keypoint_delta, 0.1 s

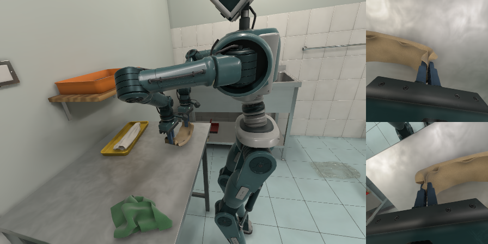R -23 444 913, -3 100 -5, -45 -6 -89, 4. L -103 446 744, 2 100 5, -43 5 -90, 6. Base. Camera 1330, -4 42 91, 99 10 0

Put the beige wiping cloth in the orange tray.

R500496501497501495501501503 L500496500502501504498501496
